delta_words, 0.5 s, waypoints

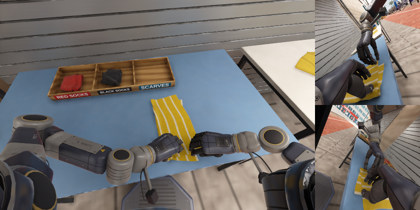R 156 532 142, -33 94 3, -94 -33 11, 20, tips 15 29 124, 21 64 125, 4 64 126, -13 65 122, -28 67 109. L 63 533 147, 30 94 17, -81 35 -47, 20, tips 15 -30 124, 21 -64 125, 4 -65 125, -12 -65 121, -28 -67 109. Base. Head 0 55. Camera 1377, 0 82 57, 100 0 0

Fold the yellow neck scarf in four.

R left 14 down 6 near 8 ccw 2 tipleft 1 close 1t500500500i500500500m500500500r500500500l500500500 L left 1 down 10 away 1 tipaway 0 open 1t500501500i500500500m500501500r500500500l500500500 B500500500
